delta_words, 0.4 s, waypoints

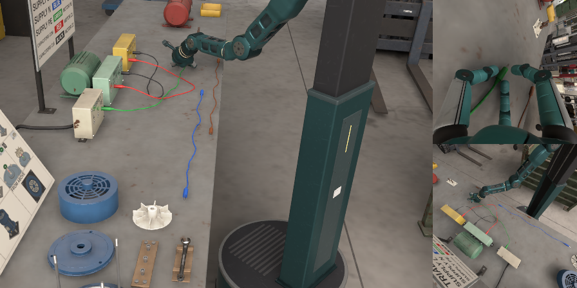R -94 793 2143, 5 52 85, 88 -43 21, 28, tips 0 -22 152, 19 11 152, -19 11 153. Base. Camera 815, 3 49 87, 100 -5 0

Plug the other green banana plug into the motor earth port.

R down 5 tipaway 0 close 13t500506501i494496500m507495500 B500500500
